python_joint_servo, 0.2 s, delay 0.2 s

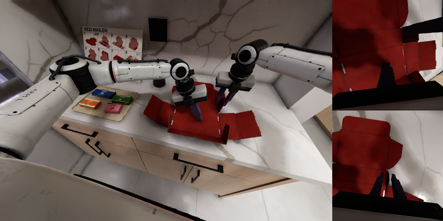R joints 96 21 -98 67 91 -79 44, 614 -131 959, 17 1 -98, 3 -100 -1, 28. L joints 86 22 -91 86 98 -62 62, 499 -39 937, 2 -46 -89, 2 -89 46, 0. Torso joints 379. Base. Head 16 48. Camera 145 22 1347, 65 19 -74, 28 -96 0
right.servo_j([1.671, 0.365, -1.718, 1.167, 1.583, -1.375, 0.774])
right.gripper.move(0.028)
left.servo_j([1.495, 0.387, -1.584, 1.496, 1.716, -1.087, 1.076])
left.gripper.move(0.000)
torso.move(0.379)
base.move(0.000, 0.000, 0.000)
head.move(0.280, 0.834)

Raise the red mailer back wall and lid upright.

right.servo_j([1.669, 0.354, -1.715, 1.146, 1.585, -1.377, 0.756])
right.gripper.move(0.016)
left.servo_j([1.484, 0.379, -1.594, 1.486, 1.715, -1.090, 1.071])
